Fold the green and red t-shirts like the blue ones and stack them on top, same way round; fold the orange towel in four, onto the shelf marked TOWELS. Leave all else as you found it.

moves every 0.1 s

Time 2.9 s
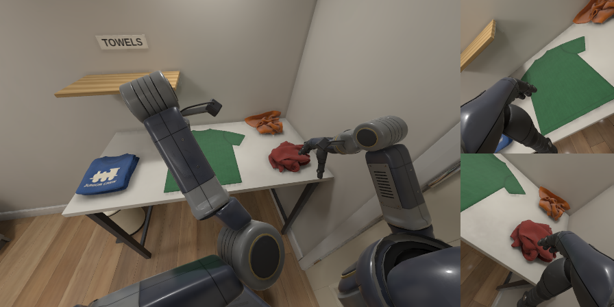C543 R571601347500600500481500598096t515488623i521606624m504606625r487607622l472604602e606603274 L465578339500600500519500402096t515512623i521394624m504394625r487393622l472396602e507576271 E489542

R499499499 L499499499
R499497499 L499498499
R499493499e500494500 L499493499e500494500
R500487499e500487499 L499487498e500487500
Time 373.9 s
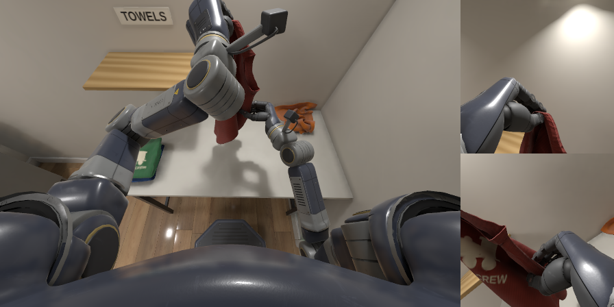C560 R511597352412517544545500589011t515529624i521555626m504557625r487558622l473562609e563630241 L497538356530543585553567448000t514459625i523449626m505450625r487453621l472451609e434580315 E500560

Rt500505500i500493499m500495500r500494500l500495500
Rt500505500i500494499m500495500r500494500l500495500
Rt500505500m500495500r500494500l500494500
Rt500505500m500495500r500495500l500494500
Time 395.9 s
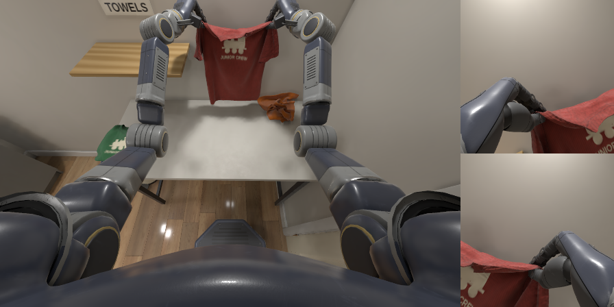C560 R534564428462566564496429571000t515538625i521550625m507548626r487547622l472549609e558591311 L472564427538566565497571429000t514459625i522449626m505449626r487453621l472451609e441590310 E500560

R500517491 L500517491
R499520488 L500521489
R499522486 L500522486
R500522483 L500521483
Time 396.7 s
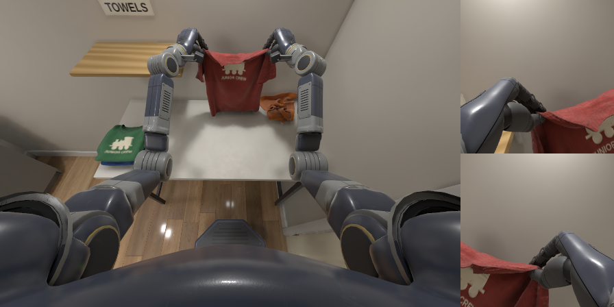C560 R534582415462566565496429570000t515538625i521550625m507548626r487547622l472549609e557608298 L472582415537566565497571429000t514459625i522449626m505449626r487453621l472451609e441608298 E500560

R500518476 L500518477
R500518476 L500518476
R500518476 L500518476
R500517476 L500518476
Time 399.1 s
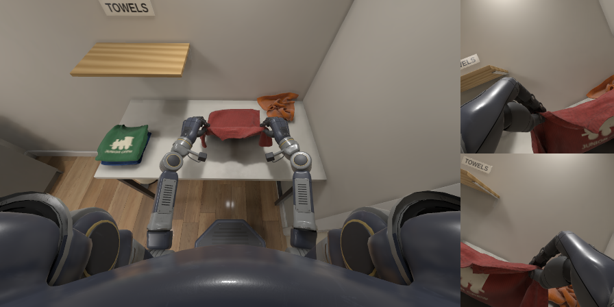C560 R535632359462566564496429570000t515538625i521550625m507548626r487547622l472549609e549630233 L472632359538566565497571429000t514459625i522449626m505449626r487453621l472451609e448630232 E500560

R500520479 L500519479
R500520479 L500520478
R500520478 L500520478
R500519478 L500519479
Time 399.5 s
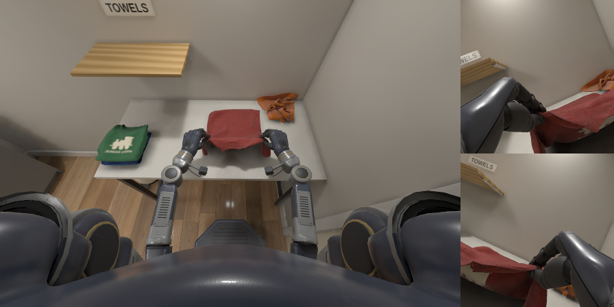C560 R535641350462566564496429570000t515538625i521550625m507548626r487547622l472549609e547628224 L472640350538566565497571429000t514459625i522449626m505449626r487453621l472451609e450628222 E500560

R500519479 L499519479
R500520479 L500520479
R500519479 L500519479
R499517480 L500516481
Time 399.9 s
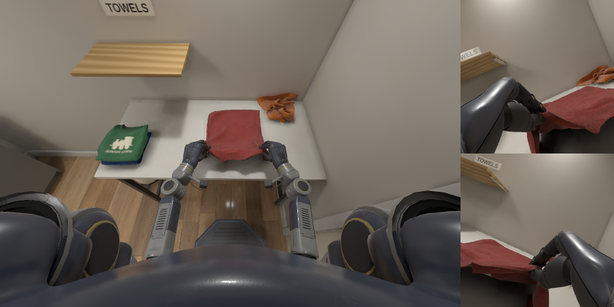C560 R535649341462566564496429570000t515538625i521550625m507548626r487547622l472549609e544625216 L472649341538566565497571429000t514459625i522449626m505449626r487453621l472451609e453624214 E500560

R500515483 L500514483
R500510488 L500510488
R500506493 L500507493
L501503497
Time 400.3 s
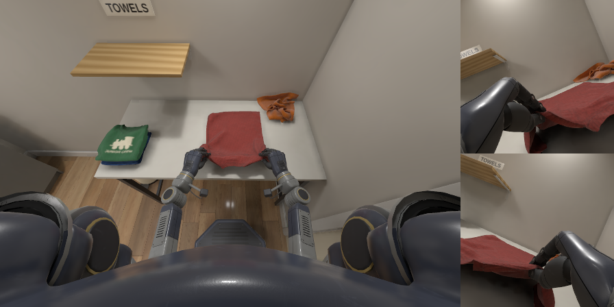C560 R535654336462566565496429570000t515538625i521550625m507548626r487547622l472549609e541623213 L472654336538566565497571429000t514459625i522449626m505449626r487453621l472451609e456622211 E500560

hold
R500500499 L500499499
hold
hold
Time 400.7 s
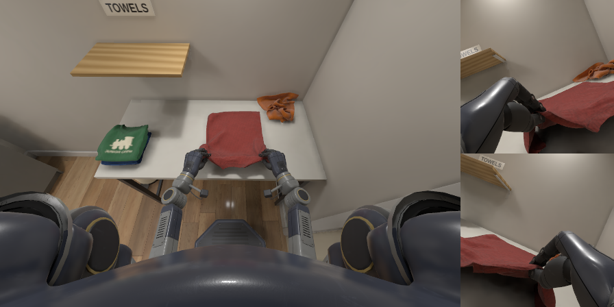C560 R535654336462566564496429570000t515538625i521550625m507548626r487547622l472549609e541623213 L472654336538566565497571429000t514459625i522449626m505449626r487453621l472451609e456622211 E500560

hold
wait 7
R500501499 L500502499
R500503498 L500504498
R500507497 L499507497
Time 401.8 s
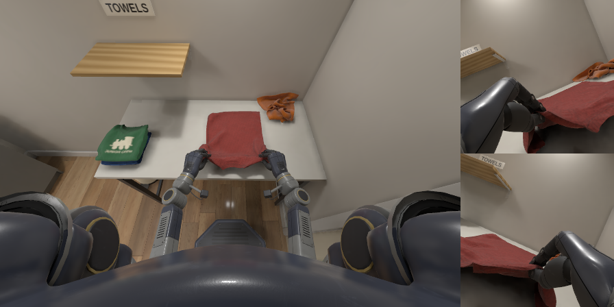C560 R535655336462566564496429570000t515538625i521550625m507548626r487547622l472549609e541623213 L472655335538566565497571429000t514459625i522449626m505449626r487453621l472451609e457622211 E500560

R499510496 L499510496
R499513495 L500512495
R500513495 L500513495
R500514494 L500514494
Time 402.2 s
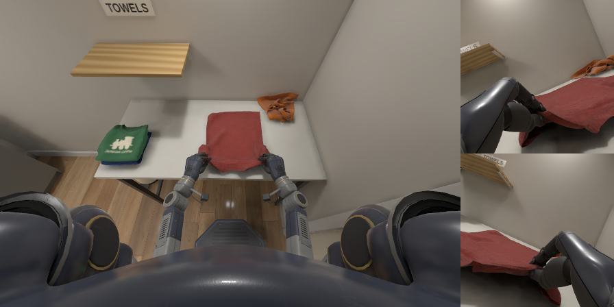C560 R535661334462566564496429570000t515538625i521550625m507548626r487547622l472549609e540623213 L472661333538566565497571429000t514459625i522449626m505449626r487453621l472451609e459622211 E500560

R500514494 L500515494
R500514493 L501514493
R500512492 L500512492
R501508491 L500508491
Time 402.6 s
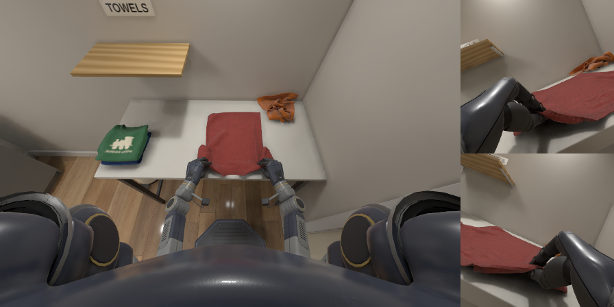C560 R535667331462566564496429570000t515538625i521550625m507548626r487547622l472549609e538623213 L472667330538566565497571429000t514459625i522449626m505449626r487453621l472451609e461622211 E500560

R500504490 L499504490
R500502491 L500501491
R500500493 L500500493
hold
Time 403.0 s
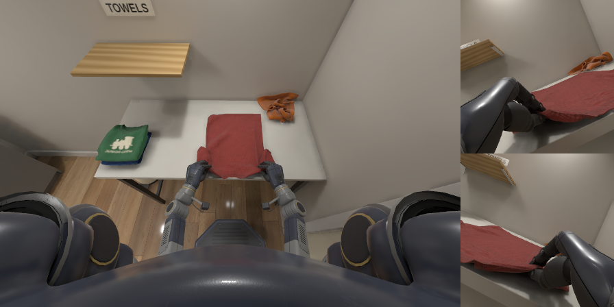C560 R535667328462566564496429570000t515538625i521550625m507548626r487547622l472549609e537622212 L472667327538566565497571429000t514459625i522449626m505449626r487453621l472451609e463620209 E500560

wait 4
R500500500 L500500500
hold
L500500500
hold
hold
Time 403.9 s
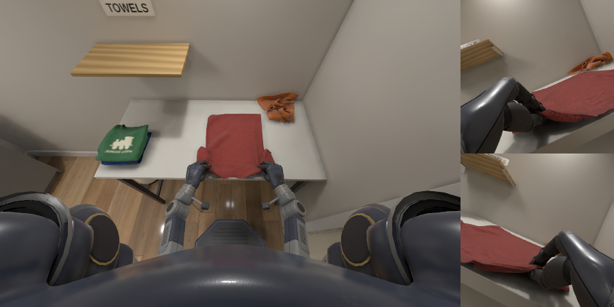C560 R535668328462566564496429570000t515538625i521550625m507548626r487547622l472549609e537622212 L472667328538566565497571429000t514459625i522449626m505449626r487453621l472451609e463620209 E500560

R500498499t503527488i498485493m498492495r500501500l500501500 L500499499t504473487i497515493m500507496r500498501l500498500
R500497499t501512494i500498498m497502498r500508500l499505500 L500498499t503489494i498500499m499498498r500491501l499493501
R500497499t500495499i499512500m499514500r499516500l499515500 L500497499t501508499i499489500m499487500r499484501l499483501
R500497499t499488500i499517501m499517500r500517500l500518500 L500497499t501515500i499485500m500484500r500482500l500481500
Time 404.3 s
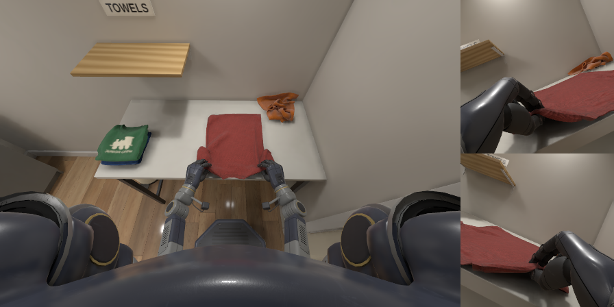C560 R535667328462566564496429570002t515538623i522555625m505556625r487558622l471558610e537621211 L472667327538566565497571429003t514460623i521443626m504442625r487442622l471440610e463620209 E500560

R500497499t500484501i499518500m499518500r501511500 L500497499t502518501i499485499m500485501
R500498499t500490501i499510500m499509500r501507500l501508500 L500497499t500511500i500491499m500493500
R500498499i499503499m499503500 L500497499t500504500i500497499m500499500r500497500
R500497498 L500498498
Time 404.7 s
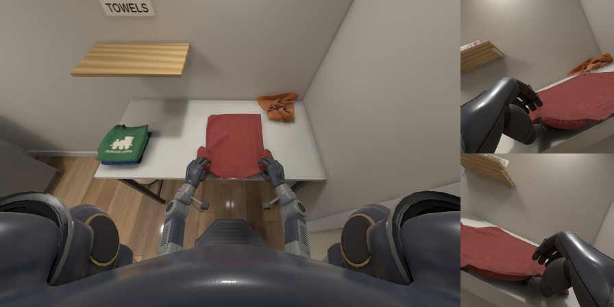C560 R535666328462566564496429570027t515525624i521568625m504568625r487567622l472569610e537621211 L472666327538566565497571429028t515475624i521432625m504432625r487432622l472430609e463620208 E500560

R500498496t500501500i500499500m500499500 L499499496t500499500
R501499493 L498499493t500499500
R503499488 L497499487
R505499483 L496499482
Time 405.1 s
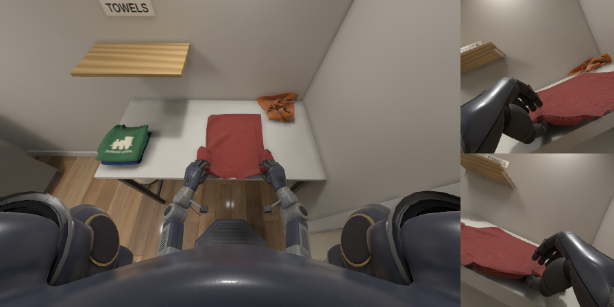C560 R536665325462566564496429570026t515526624i521568625m504567625r487568622l472570610e536620209 L472665324538566565497571429026t515474624i521432625m504433625r487432622l472430609e464618206 E500560

R507497479e499491486 L493497479e500490485
R510494478e501490485 L490493479e498489484
R512488483499500500500 L488488483499500500500e498489485
R512485488498500500500 L488485488498499501500e497490486
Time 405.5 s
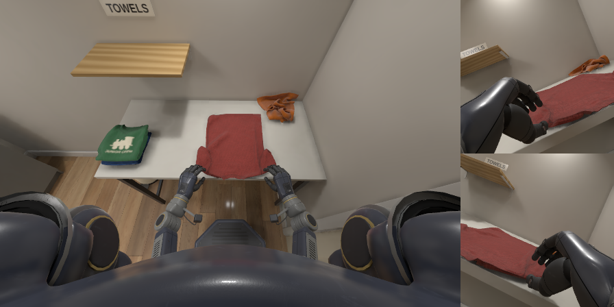C560 R541662316462567564496430571026t515526624i521568625m504567625r487568622l472570610e536616203 L467662315537567564497570429026t515474624i521432625m504433625r487432622l472430609e464614200 E500560

R510484494496501499500 L490484494496499501500
R507484499493501498500 L492484499493499502500
R506483502492501497500 L493484502491499502500
R506483502491501497500 L494484502491499502500
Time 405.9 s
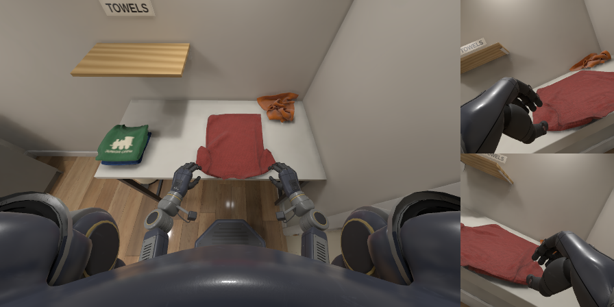C560 R543656315465573558495436577026t515526624i521568625m504567625r487568622l472570610e539613199 L464656314535574558496563422026t515474624i521432625m504433625r487432622l472430609e458611195 E500560

R506483502491501498500 L495483502492499503500
R505483503492502498500 L496482503492499503500
R504482504492502498500 L496481504492498502500
R504482505492501498500 L496481505492498502500
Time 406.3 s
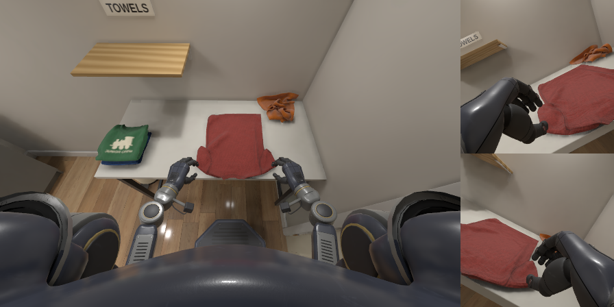C560 R546648316468581549494447585026t515526624i521568625m504567625r487568622l472570610e545612197 L462648315531581549495553415026t515474624i521432625m504433625r487432622l472430609e448610193 E500560

R503482506492501498500 L497482506492499502500
R503482507492502498500 L497483507491498502500
R502483507492502498500 L498484508492498502500
R502486507493501498500 L498487507493499502500
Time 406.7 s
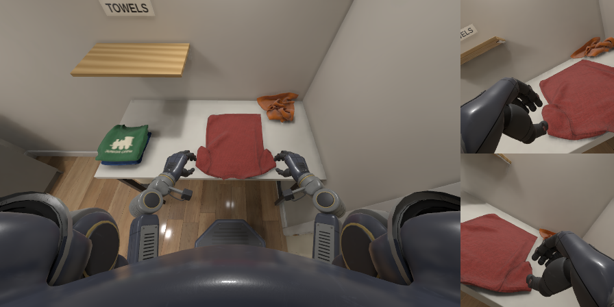C560 R547640319472588538494459591026t515526624i521568625m504567625r487568622l472570610e545617202 L460640318527588539496541409026t515474624i521432625m504433625r487432622l472430609e456615199 E500560

R501490505495501499500 L499491505495500501500
R500494503497501499500 L499494503497500501500
R500497501
R500499500 L500498500
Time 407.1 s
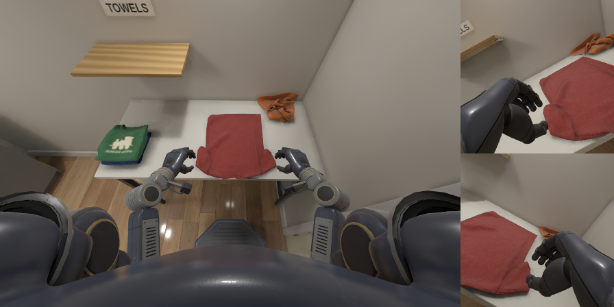C560 R548638320474590535495462593026t515526624i521568625m504567625r487568622l472570610e545619206 L460638319526590535495537407026t515474624i521432625m504433625r487432622l472430609e457618203 E500560

hold
hold
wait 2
B504500500
B514500499
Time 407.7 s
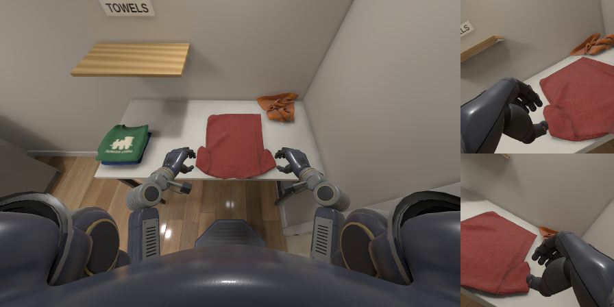C560 R548638320474590535495462592026t515526624i521568625m504567625r487568622l472570610e545620207 L460638320526590535495538407026t515474624i521432625m504433625r487432622l472430609e457618204 E500560

B529500499
B542500499
B551501499
B553501498
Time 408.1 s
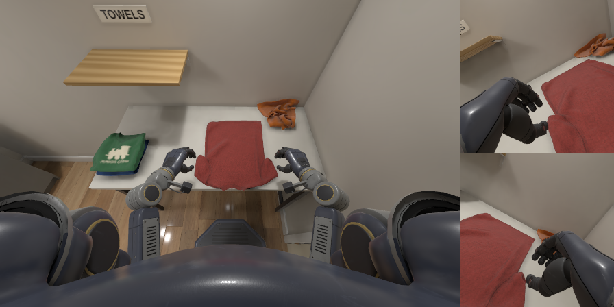C560 R547638321474590535495462592026t515526624i521568625m504567625r487568622l472570610e545620207 L460638320526590535495538407026t515474624i521432625m504433625r487432622l472430609e457618205 E500560

B550500498
B542500498
B530500499
B514500500
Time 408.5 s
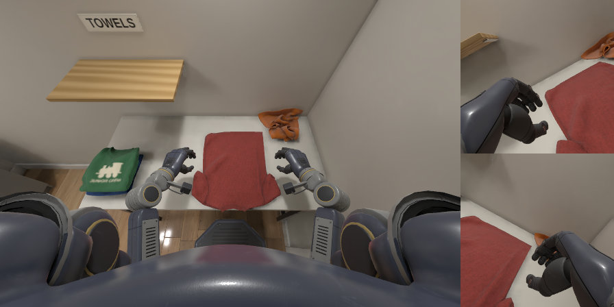C561 R547638319474590535495463593026t515526624i521568625m504567625r487568622l472570610e545619204 L460638319526590535495537407026t515474624i521432625m504433625r487432622l472430609e457618201 E500560

hold
hold
hold
hold
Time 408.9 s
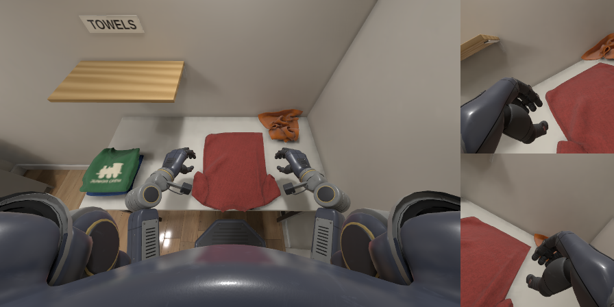C560 R548638320474590535495462592026t515526624i521568625m504567625r487568622l472570610e545619207 L460638320526590535495538408026t515474624i521432625m504433625r487432622l472430609e457618204 E500560

hold
hold
hold
hold
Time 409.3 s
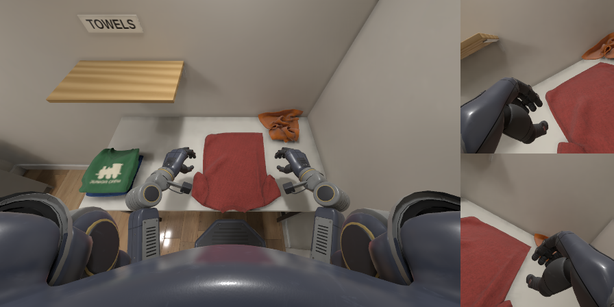C560 R547638320474590535495462593026t515526624i521568625m504567625r487568622l472570610e545620206 L460638319526590535495537407026t515474624i521432625m504433625r487432622l472430609e457618203 E500560

R497499498500498500500t500498500i500501500m500502500r500502500l500502500 L500500500500502500500t500502500i500499500m500498500r500498500l500498500
R493500497499496499500t500496500i500504500m500504500r500504500l500504500 L500502503500504501500
R486500496499493498500 L499504508500506502500
R479500495499490497500 L499506511500509502500
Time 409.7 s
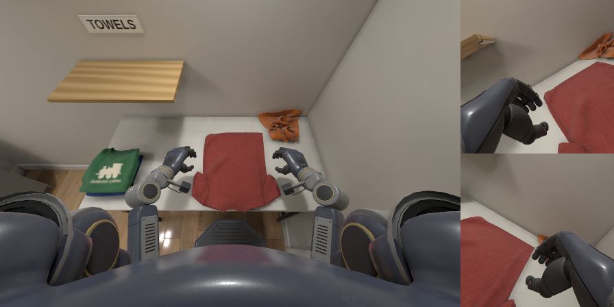C560 R544638319473591533489463592032t515523624i521571625m504571625r487571622l472573610e546620206 L460639321526590534490537408029t515475624i521431625m504431625r487430622l472428609e456620207 E500560

R474501493498487496500 L499508514500512503500
R471502492497485496500 L499508516500514503500
R469503492497485496500 L500508517500515503500
R468504493498485496500 L500508518500514503500
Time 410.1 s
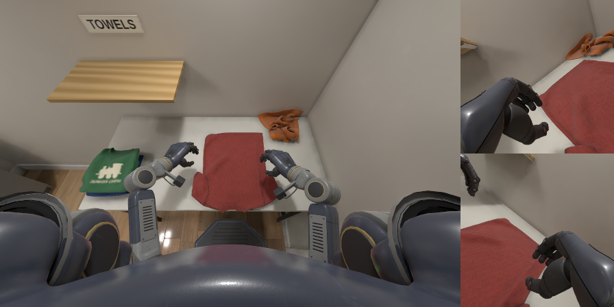C560 R532639316473593524467468589034t515522624i521571625m504571625r487572622l472573610e550621208 L460643328529592528470536412030t515476624i521431625m504431625r487430622l472428609e452627220 E500560

R468505493498484496500 L500509518500514503500
R468505493497484496500 L500509517500514504500
R468505493497485496500 L500509518500515504500
R467506493498485496500 L500509518499515503500
